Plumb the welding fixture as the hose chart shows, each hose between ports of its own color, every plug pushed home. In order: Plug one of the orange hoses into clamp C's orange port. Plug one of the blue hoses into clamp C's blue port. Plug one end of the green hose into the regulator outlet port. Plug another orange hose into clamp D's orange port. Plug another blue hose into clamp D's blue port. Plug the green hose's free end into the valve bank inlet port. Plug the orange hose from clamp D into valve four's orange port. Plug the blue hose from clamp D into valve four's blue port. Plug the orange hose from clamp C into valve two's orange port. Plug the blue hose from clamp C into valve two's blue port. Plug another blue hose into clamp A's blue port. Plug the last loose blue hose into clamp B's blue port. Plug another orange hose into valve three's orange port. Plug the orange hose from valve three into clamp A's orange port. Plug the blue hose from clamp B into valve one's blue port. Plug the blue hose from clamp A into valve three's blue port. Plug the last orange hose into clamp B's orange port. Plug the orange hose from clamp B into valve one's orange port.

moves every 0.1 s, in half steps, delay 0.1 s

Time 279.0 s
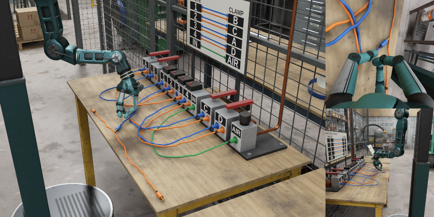C526 R456686612478584450404472495009t500486653i490494634m488507653e386622645

hold
hold
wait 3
R496504493
R492510483500496500500
R490516476500494500500
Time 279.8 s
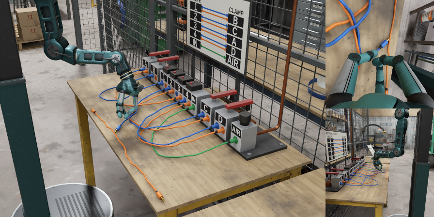C526 R456687612479584450404473495009t500486653i490494634m488507653e386622645

R491522474498494499500
R494528479
R496532486501496498500
R498524493
R499514498500500500500
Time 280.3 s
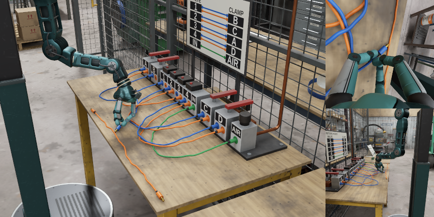C526 R454693606481584449404473490009t500486653i490494634m488507653e385622645

R498508499
Rt500498501m499501500
Rt500497502
Rt500496502m497501501
Rt500495502
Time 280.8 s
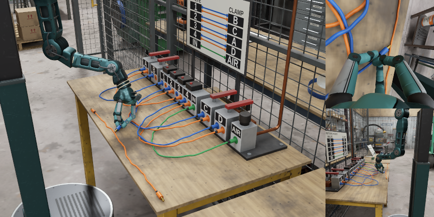C526 R454694606482584449404473490008t500488652i490494634m488507652e386622645

Rt500506500m508495498
Rt500521489m518490488
hold
Rt500518490
hold
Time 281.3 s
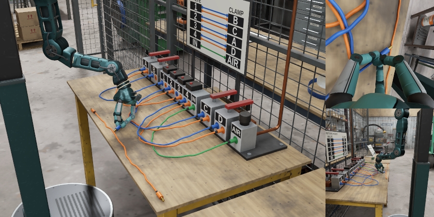C526 R454694606482584449404473490004t500491651i491495634m490506651e385622645

hold
Rt500516491
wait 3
R501490504500494500500
R503474509501488502500
R512462516499478502500
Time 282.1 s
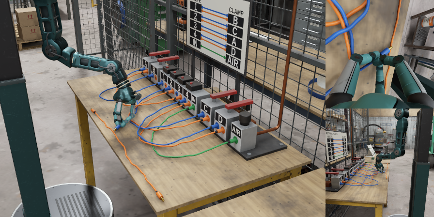C526 R454693606483584448405473487004t500491651i491495634m489506651e385622645

R517462522499472502500
R519466527501468502500
R523468528501464502500
R521474527499462502500
R522478525499464502500
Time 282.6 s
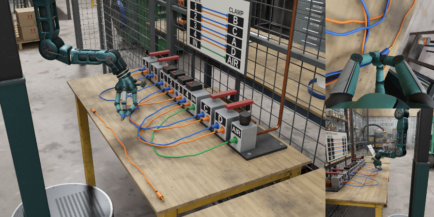C526 R459683612497584445413471461005t500491651i491495634m489506651e381622646

R522480525501464502500
R523482528501464502500
R521486527499464502500
R522488525500464500500
R521490527501462502500
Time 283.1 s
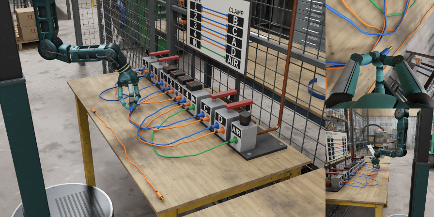C526 R466679620514584447432469434005t500491651i491495634m489506651e380622646

R521490527501462502500
R522492525500464500500
R522494525499464502500
R522494525499464502500
R521494527499464502500
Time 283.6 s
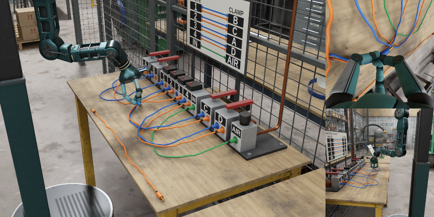C526 R472676627530584454459468415005t500491651i491495634m489506651e381622646

R521494527499464502500
R522494525499462502500
R522496525500462500500
R522496525500464500500
R522496525499464502500
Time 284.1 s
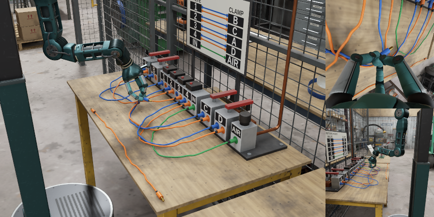C526 R478675634544583466491467406005t500491651i491495634m489506651e386622645

R522496525499464502500
R524496526499464502500
R521500527498464501500
R523500528498462499500
R522502525500462500500
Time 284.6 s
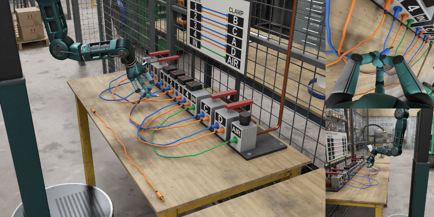C526 R485675642552584481523465409005t500491651i490495634m489506651e393621644

R524504524500464500500
R524508526498464501500
R523512528498464501500
R524512526498464499500
R524514526500464500500
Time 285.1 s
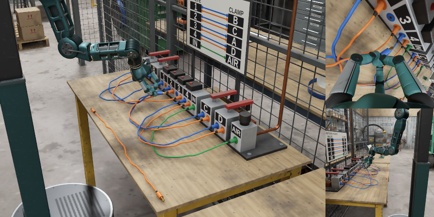C526 R491677649555583499553464423005t500491651i490495634m489506651e402619643

R524516526498464499500
R524518524498466499500
R525516522498470499500
R523514519500476500500
R520514516500482500500
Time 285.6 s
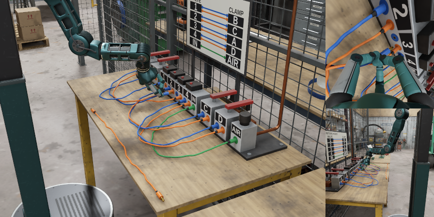C526 R498681656554583515573463443005t500491651i490495634m489506651e414616643

R514512510499490502500
R508506507
R505502504498498499500
hold
hold
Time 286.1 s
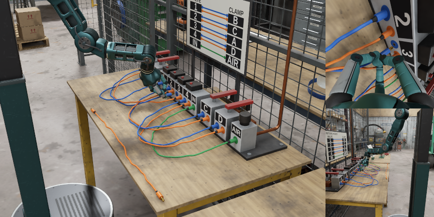C526 R501683659552583518577463449005t500491651i490495634m489506651e420613643

hold
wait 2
R506504500499496504500
R512506501496492507500
R514502502496494507500
R513500504499498504500
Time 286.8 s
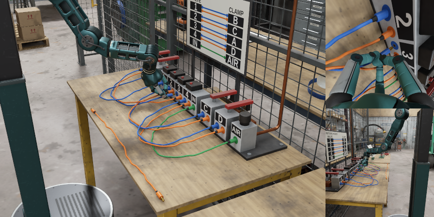C526 R502684659549585518580464452005t500491651i490494634m489506651e424611643

R511500505
R509498505
R507498504
R507500504
hold
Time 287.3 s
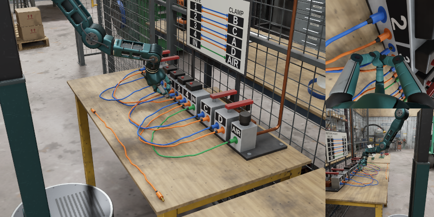C526 R504684660548586518581465452005t500491651i490494634m489506651e428609644

hold
R504498501
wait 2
R511498505
R517498507
R524496511
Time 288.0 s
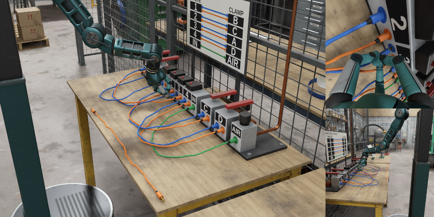C526 R505684660548586518581465452005t500491651i490494634m489506651e429608644

R531494513
R533494514
R537492515
R537490515
R528492512
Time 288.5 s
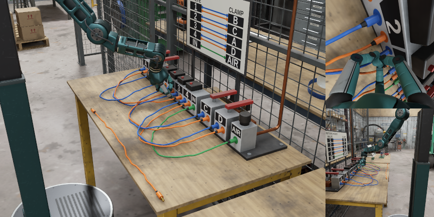C526 R508684662547587518581466452006t500491651i490494634m488507651e435604644

R517492507
R508494502
R499496498
R491498495
R491498495
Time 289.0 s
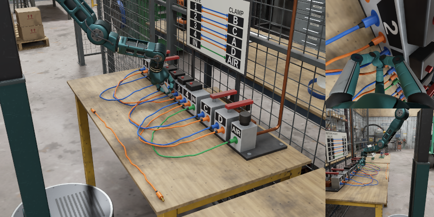C526 R508684662548586518581465452006t500491651i490494634m488507651e433606644

hold
hold
R492498498t500498499m501500500
Rt500491500
Rt500489499
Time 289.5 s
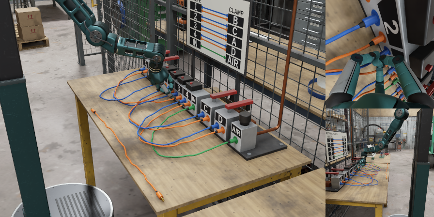C526 R508684662549585518581465452006t500491652i490494634m488507652e431607644

Rm502499499
Rt500501500m502499498
Rt500505501m502499498
Rt500506501m502499498
hold
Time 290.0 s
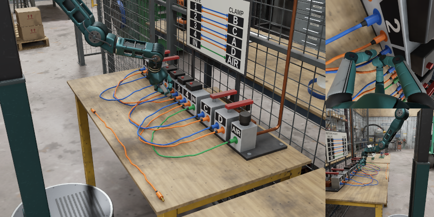C526 R507684661548586518581465452010t500484651i490494634m489507651e431607644

Rt500502500m501499500
Rm500500501
Rm500500502
hold
R498500499
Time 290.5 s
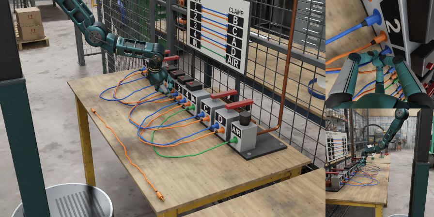C526 R507684661548586518581465452008t500488652i490494634m488507652e431607644

R489492495500494500500
R476484489499488498500m501500499
R465482483499480498500
R461486482499472498500t500499501
R461492482497468495500m499501501
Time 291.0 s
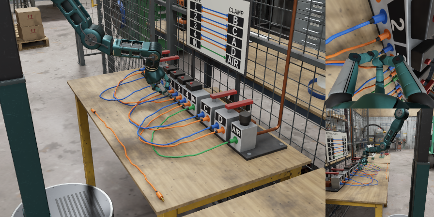C526 R502681659547585522584464460007t500488652i490494634m489506652e426610643

R460496482496466493500
R460496480496464493500t500499500
R462494480496464493500
R462494480497466491500
R460494480497466489500
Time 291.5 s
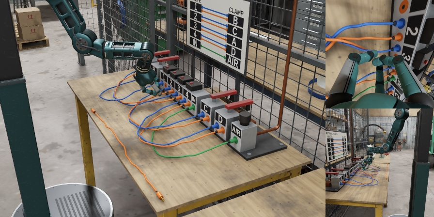C526 R492679654543583534590457489009t500486653i490494634m488507653e417614641

R459494477497466489500
R459494475497466489500
R458498473497466491500
R457500470497466491500
R454504466498464493500
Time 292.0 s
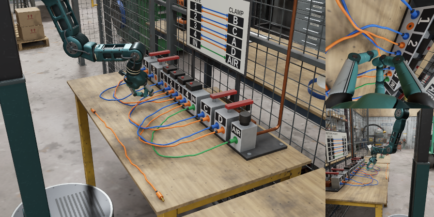C526 R480677648539580545584449519010t500486652i490494634m488507653e408618640

R451508462499464496500
R447512461498464499500
R445516461495464503500
R444516465494464505500
R443514468494466507500
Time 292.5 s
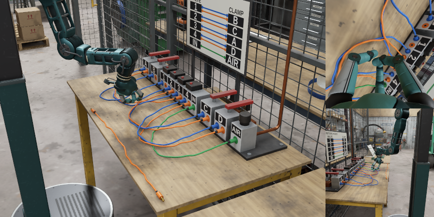C526 R466680638524580555571447546010t500486652i490494634m488507653e403619638

R441510474492466506500
R438508477491466508500
R432504482491464508500
R429500487491464508500
R425498494491466510500
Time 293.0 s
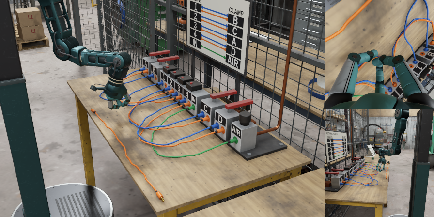C526 R449682631501584554555454570010t500486652i490494634m488507653e397620639

R423498500491468510500
R431504507490470512500
R443510510490476514500
R459514513492482512500
R473518515495488511500
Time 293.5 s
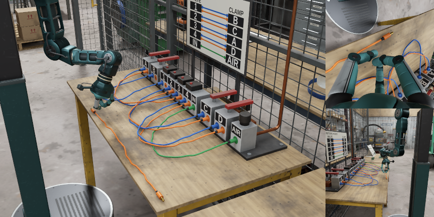C526 R429683631479587543536466587010t500486652i490494634m488507653e386622644

R485516510496494507500
R492510506497498503500
R497506503499498502500
hold
R500500500
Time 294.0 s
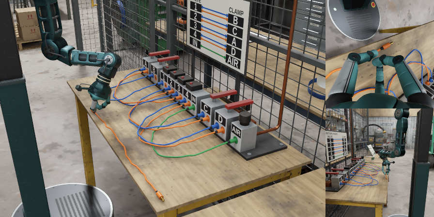C526 R424687633471587539533471590010t500486652i490494634m488507653e384622645

hold
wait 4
R495504509
R491508516
R487516521
R485522523500502500500
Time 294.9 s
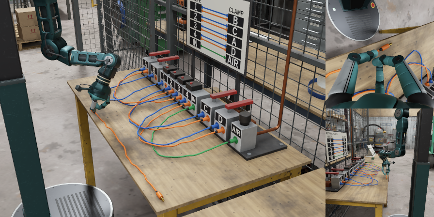C526 R424687635471587539532471590010t500486652i490494634m488507653e383622645

R489528517
R495530511
R498524506
R499514502
R500508500t500498501
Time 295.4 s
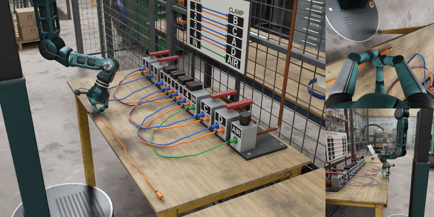C526 R421694639471587539533471590009t500487652i490494634m488507653e382622646

Rt500496502
Rt500494503
Rt500493504
Rt500505501m509495497
Rt500520490m518490488
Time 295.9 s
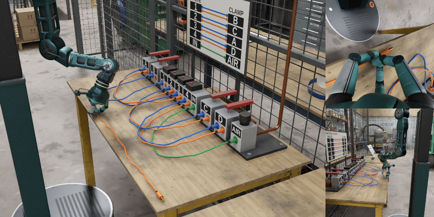C526 R421694639471587539533471590007t500489651i490494634m488507652e382622646

Rt500519490
Rt500516491
Rm516491489
hold
Rt500514492
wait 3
R500488506503504497500
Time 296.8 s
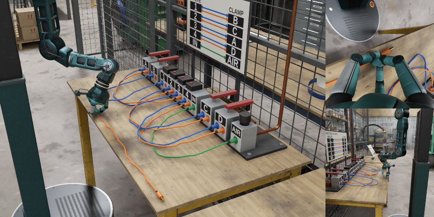C526 R421694639471587539533471590004t500492651i490494634m490506652e382622646

R503472511506510493500
R504462516507516490500
R504460520508522486500
R507466527511528484500
R511472534511530484500
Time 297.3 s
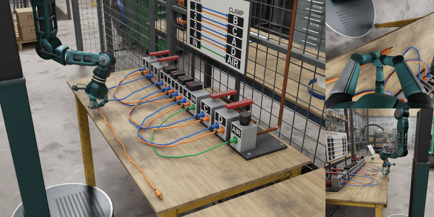C526 R422687642482587546541464584004t500492651i490494634m490506652e376621647

R513480539508532486500
R516488544508534488500
R519494549507534492500
R520496552506534495500
R521498554504536499500
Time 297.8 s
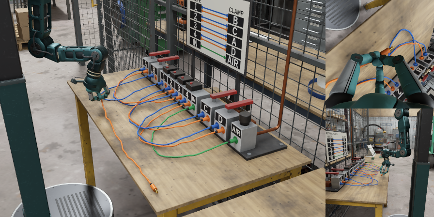C526 R427683653508584553558453566004t500492651i490494634m490506652e368620649

R525500557504538501500
R529502559505536504500
R529500557505536506500
R532498555504536507500
R534496556506534508500
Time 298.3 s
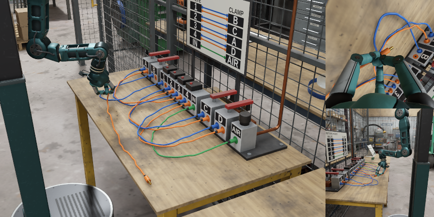C526 R434682669525583550578452541004t500492651i490494634m490506652e368620645

R538490555505534510500
R538486555505534510500
R541484552505534510500
R545480551507534512500
R549478552507534512500
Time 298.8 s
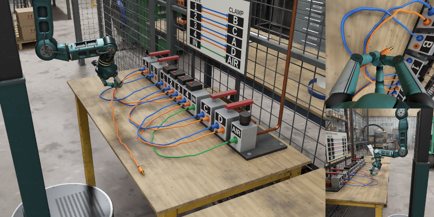C526 R444680683533584544590459512004t500492651i490494634m490506652e377621644

R552478551505534512500
R554484551505534512500
R556492552505534510500
R556502552506536508500
R556512550504536507500
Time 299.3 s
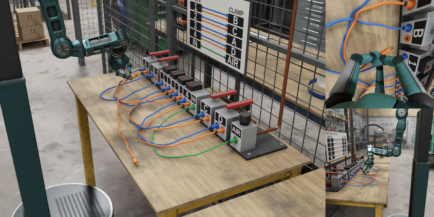C526 R458675697536586536593469481004t500492651i490494634m490506652e392621649

R553520547505532506500
R546526543505528504500
R538526532503522503500
R532522526502516501500
R522516517
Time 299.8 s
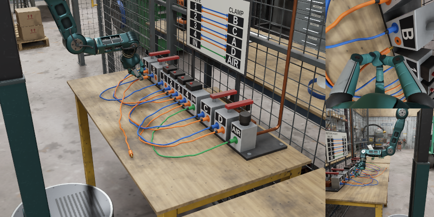C526 R472681709541587528585475454004t500492651i490494634m490506652e404618656

R510510507500504500500
hold
hold
hold
hold
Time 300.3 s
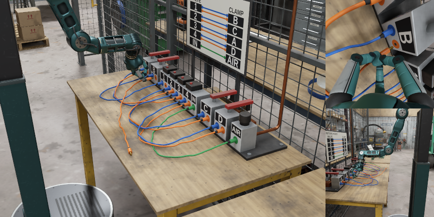C526 R475683711542587526583475450004t500492651i490494634m490506652e408617658

hold
hold
R505500504498500506500
R510500507497500510500
R514498508
R513500506
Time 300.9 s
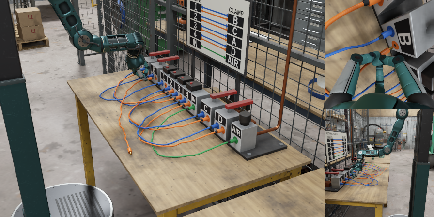C526 R476683712538589525584478450004t500492651i490494634m490506652e411616659

R511500505
R509500505
R509498505
R507498504
R505500504
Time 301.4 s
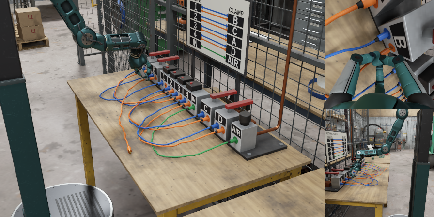C526 R479683714538589525584478450004t500492651i490494634m490506652e414614661

hold
hold
R511498505
R519496508
R526494512
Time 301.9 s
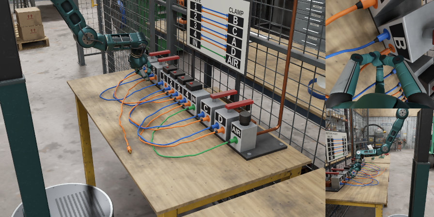C526 R479684714538589525584478451004t500492651i490494634m490506652e415614662

R530494513
R533494516
R539492518
R533492516
hold
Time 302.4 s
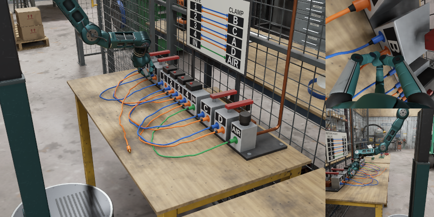C526 R483683715537590525584479451004t500493651i490494633m490506651e420611664

R516494509
R507496504
R498498499
R490500497
R490500497
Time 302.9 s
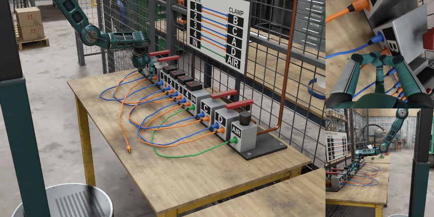C526 R483683715538589525584478450002t500494650i490494633m491505651e418612663

hold
hold
hold
Rt500494501m497502499
Rt500482503m491505499
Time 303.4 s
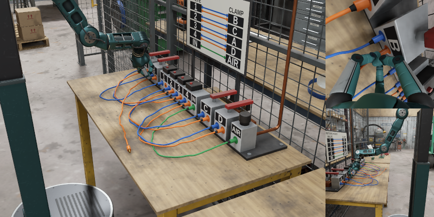C526 R482683715539589525584478450002t500494650i490494633m491505650e417613662

Rt500481502
Rt500491502m492505501
Rt500504500m500500502
Rt500508500m503498502
Rt500507499m505497502
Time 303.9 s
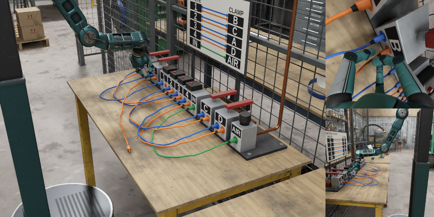C526 R481683715538589525584478450017t500481653i490494634m483510651e417613662

hold
Rt500502500
hold
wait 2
R493486488500504500500
R485472473500510500500
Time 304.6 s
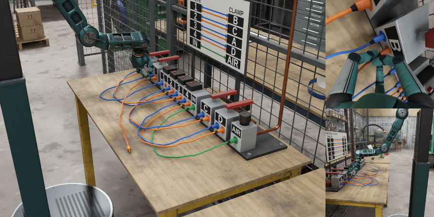C526 R481683715538589525584478450010t500486653i490494634m488507652e417613662

R480464448500520500500
R479462429501530498500
R479468415501534498500
R484478408501538498500
R487490402501538498500
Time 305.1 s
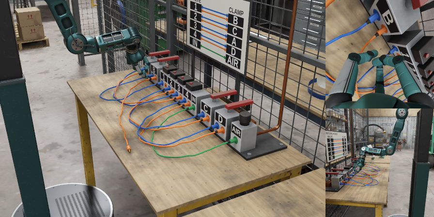C526 R477674700544588517572478434010t500486653i490494634m488507652e403619653

R488496400499538498500
R488500400499540498500
R489502403499540498500
R489502403499538498500
R490502401499538498500
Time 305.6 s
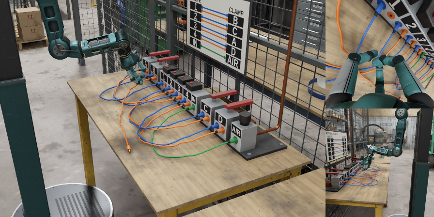C526 R474672673548588501544477413010t500486653i490494634m488507652e388621646

R490504401499538498500
R489506403498538499500
R491506403496538499500
R491506403497540497500
R492506402499540498500
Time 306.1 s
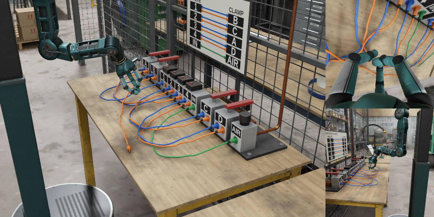C526 R471674645547587484511476404010t500486653i490494634m488507652e380622646

R490506401498538499500
R492508402496538499500
R491508403496538499500
R491508403496538499500
R492508402498538499500
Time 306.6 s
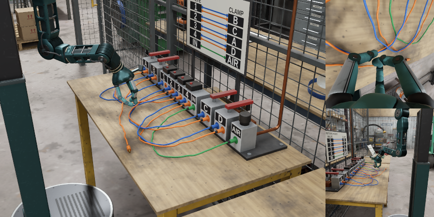C526 R468675618539586467476475406010t500486653i490494634m488507652e380622647

R492508402498540499500
R491508403496540499500
R492512406496538499500
R494516408496538499500
R494522421498534499500
